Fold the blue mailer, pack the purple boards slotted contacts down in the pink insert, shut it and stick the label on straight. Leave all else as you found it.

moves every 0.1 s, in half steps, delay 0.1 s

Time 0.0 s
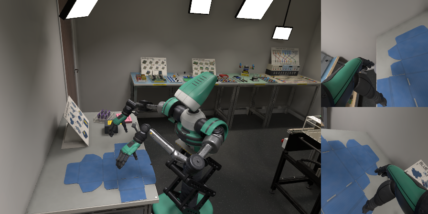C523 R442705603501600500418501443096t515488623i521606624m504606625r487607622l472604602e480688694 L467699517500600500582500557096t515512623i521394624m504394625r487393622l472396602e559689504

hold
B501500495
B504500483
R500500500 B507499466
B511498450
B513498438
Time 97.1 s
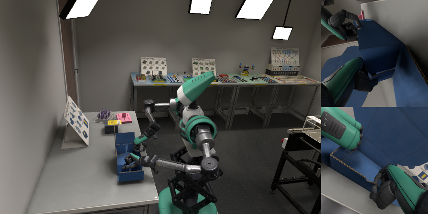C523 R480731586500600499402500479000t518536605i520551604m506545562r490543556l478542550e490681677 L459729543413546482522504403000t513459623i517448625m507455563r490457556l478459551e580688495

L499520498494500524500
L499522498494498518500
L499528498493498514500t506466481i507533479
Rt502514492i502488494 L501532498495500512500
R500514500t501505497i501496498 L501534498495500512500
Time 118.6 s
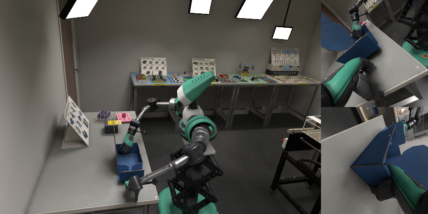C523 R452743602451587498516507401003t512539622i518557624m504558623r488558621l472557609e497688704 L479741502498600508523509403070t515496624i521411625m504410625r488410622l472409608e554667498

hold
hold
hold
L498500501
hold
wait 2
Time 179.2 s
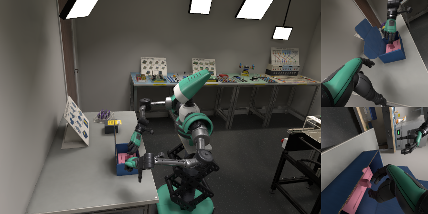C523 R464719581441580492522506403020t515529624i524565625m506564625r490540566l478539559e484679695 L478703500487598516563521425096t515512623i523394624m506394625r490460566l479461560e570682506

R473458619t500502499i500499500m500498499
R461484626t501510497i499496499m500494498r500500498l501500499
R455498628502500499500t500501500i500499500m500499500r499500500l501500500
R453500628t501507498i500496499m500496499r500500499l500500499
R455502628t501511496i499494498m499495497r500500497l500500497e558496603
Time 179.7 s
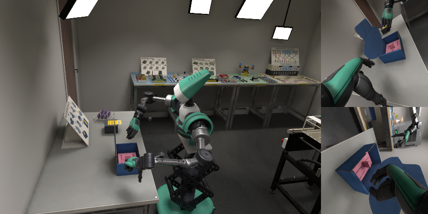C523 R457711611441580491522506403009t515536623i523561625m506559625r490540565l479539559e492678723 L478703500487598516563521425096t515512623i523394624m506394625r490460566l479461560e570682506

R455502628497512497500t500497502i500500501m500503501r500500501l500500501e564494593
R458502623492532492500t499492503m500505502r500500502
R459500620487550489500r500500502l500500502
R463500619484560488500r500500501
R463500619482562488500t500499500
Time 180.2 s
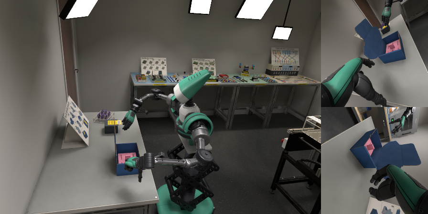C523 R447711639444583498503499400012t515533624i523561626m506561625r490540566l479539559e506677740 L478703500487598516563521425096t515512623i523394624m506394625r490460566l479461560e570682506

R465498617482562488500
R463500617482560486500
R463498617482560488500
R463500619482560488500
R463498619482562488500
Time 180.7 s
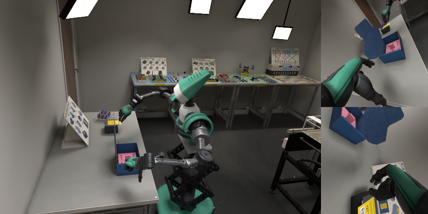C523 R438712670456589511451486414013t515533624i523561626m506561625r490540566l478539559e522676752 L478703500487598516563521425096t515512623i523394624m506394625r490460566l479461560e570682506

R461498620482562488500
R461500620482560488500
R461500620482560488500
R461498620482560488500
R462498622484560488500
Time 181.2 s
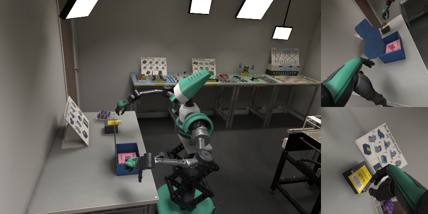C523 R429712701474595515413483455013t515533624i523561626m506561625r490540566l478539559e531675756 L478703500487598516563521425096t515512623i523394624m506394625r490460566l479461560e570682506

R464498621484560488500
R464500621482562486500
R462500622482562488500e475496492
R462500622482560488500
R462498622482560488500
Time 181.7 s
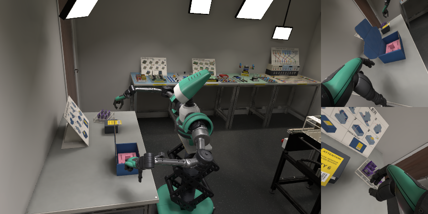C523 R419712735493600507401492514013t515533624i523561626m506561625r490540566l478539559e527674755 L478703500487598516563521425096t515512623i523394624m506394625r490460566l479461560e570682506

R470502599487550489500
R483500552495528495500
hold
hold
hold
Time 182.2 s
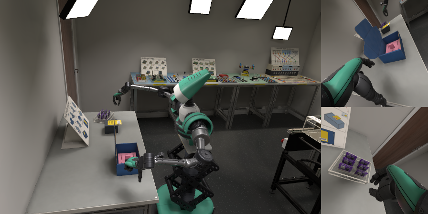C523 R415712751500600500409500542013t515533624i523561626m506561625r490540566l478539559e522675752 L478703500487598516563521425096t515512623i523394624m506394625r490460566l479461560e570682506

hold
hold
B500499502
B501494512
B501486529
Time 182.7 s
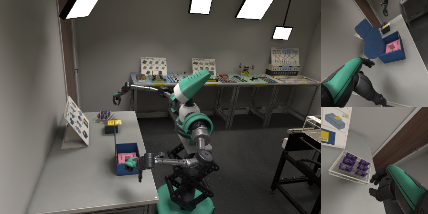C523 R414712750500600500409500541013t515533624i523561626m506561625r490540566l478539559e521675752 L479703500487598516563521425096t515512623i523394624m506394625r490460566l479461560e570682506

B502477547
B503471558
B504469562
B504472558
B503478546
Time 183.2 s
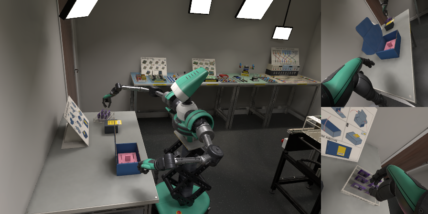C523 R390712730500600500403500522013t515533624i523561626m506561625r490540566l478539559e494675751 L503703497484598512577521439096t515512623i523394624m506394625r490460566l479461560e591682520

R501496496500500500500 B502487528
hold
hold
hold
hold
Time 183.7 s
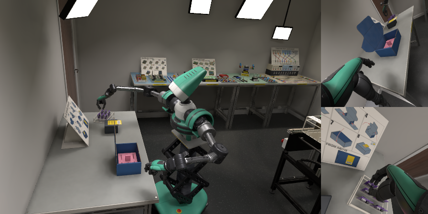C523 R385712722500600500402500517013t515533624i523561626m506561625r490540566l478539559e488675750 L509703495483598512580521443096t515512623i523394624m506394625r490460566l479461560e595682524

hold
hold
hold
hold
hold
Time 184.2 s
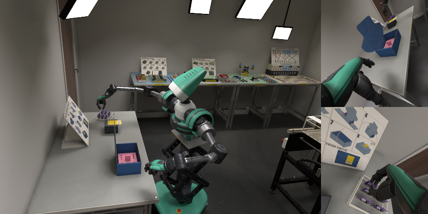C523 R385712723500600500402500517013t515533624i523561626m506561625r490540566l478539559e488675750 L509703496483598512580521443096t515512623i523394624m506394625r490460566l479461560e595682524

R545514521
R585530540
R581542541
R547542523
R519530508
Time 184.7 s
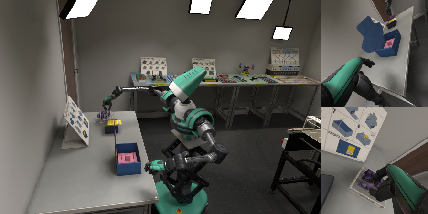C523 R398719729499600500402499517013t515533624i523561626m506561625r490540566l478539559e501673760 L509703496483598512580521443096t515512623i523394624m506394625r490460566l479461560e595682524

hold
R499502498
hold
hold
hold
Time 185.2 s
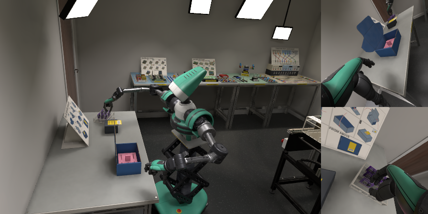C523 R399721729500600500402500517013t515533624i523561626m506561625r490540566l478539559e501673760 L509703496483598512580521443096t515512623i523394624m506394625r490460566l479461560e595682524

hold
R500500500
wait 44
R480514501
R461530502
R463546501
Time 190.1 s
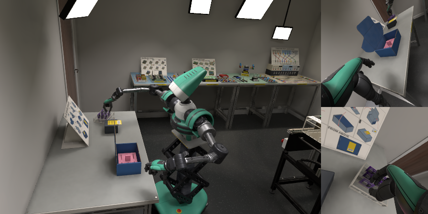C523 R396722729500600500402500517013t515533624i523561626m506561625r490540566l478539559e500674760 L509703496483598512580521443096t515512623i523394624m506394625r490460566l479461560e595682524

R482546501
R496530501
hold
R502500499
Rt500503500i500496500m500497500
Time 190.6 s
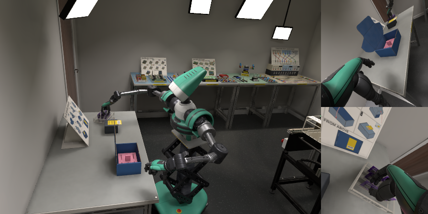C523 R393730730500600500402500517013t515533624i523561626m506561625r490540566l478539559e496676757 L509703496483598512580521443096t515512623i523394624m506394625r490460566l479461560e595682524

Rt500505500i500494500m500495500
Rt500505500i500494500m500495500
Rt500505500i500493500m500495500
Rt500505500m500495500
Rt500505500i500496499m500495500
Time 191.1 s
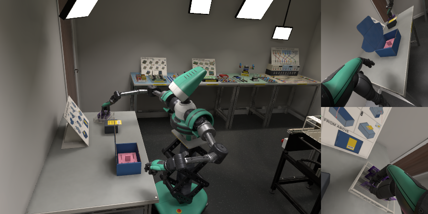C523 R393730729500600500402500517000t515539625i524553627m506554626r490540566l478539559e497676757 L509703496483598512580521443096t515512623i523394624m506394625r490460566l479461560e595682524

Rt500502499i500495498m500499499
Rt500507497i499493498m500498498r500500498l501500499
Rt501513495i498491497m500495497r500500497l501500497
Rt501515494m500495497
Ri497490496m499495497r500500497l501500497
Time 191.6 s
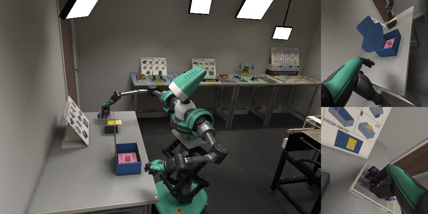C523 R393730730500600500402500518000t515540624i525552626m506552625r490540564l479539557e497676757 L508703496483598512580521443096t515512623i523394624m506394625r490460566l479461560e595682524

Rm499495498r500500497
Rl500500498
Rr500500497l500500498
hold
Rt502515495m500496498r500501497l500501498
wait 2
R502498499i496490496r500501498l500501498
hold
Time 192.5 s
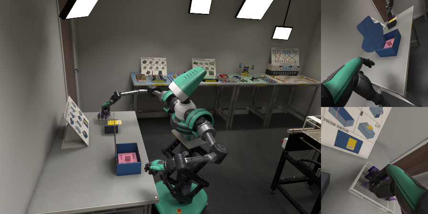C523 R393730729500600500402500518000t516540624i525551626m506552625r490541557l478541552e497676757 L508703496483598512580521443096t515512623i523394624m506394625r490460566l479461560e595682524

hold
Rr499502499l500501500
hold
R500496500
R500484500
R502466499
R502436499
R502408499
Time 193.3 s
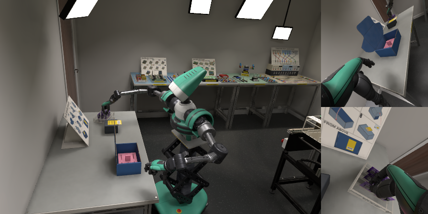C523 R393726729500600500402500517000t516540624i525551626m506552625r490543556l478542551e497675757 L508703496483598512580521443096t515512623i523394624m506394625r490460566l479461560e595682524

R507392488
R517396471
R535428437
R552466408
R562494390
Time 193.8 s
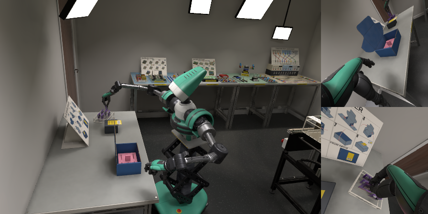C523 R396704723500600500402500517000t515540624i525551626m506553625r490543556l478542551e496673757 L509703496483598512580521443096t515512623i523394624m506394625r490460566l479461560e595682524

R563502386
R563504386500496500500
R563504386500490500500e477498485
R563504388500488500500e474496480
R563502386500488500500
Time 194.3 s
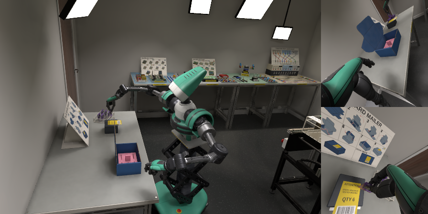C523 R412704695499600500401499515000t515540624i525551626m506553625r490543556l478542551e493673755 L508703496483598512580521443096t515512623i523394624m506394625r490460566l479461560e595682524

R563502386500486500500
R563502388500486500500t503515494
R563502388498486501500
R563502388498488501500
R562502389500488500500e447502431
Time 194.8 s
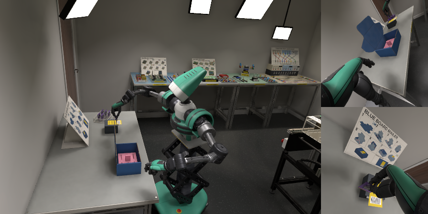C523 R428704666498600500400498503000t515540624i525551626m506553625r490543556l478542551e483674745 L508703496483598512580521443096t515512623i523394624m506394625r490460566l479461560e595682524

R563502388501486502500e448498423
R563502386501486502500e451498416
R563500386498486501500e455502408
R559500387498486501500e461500399
R557502388500488500500e467498393
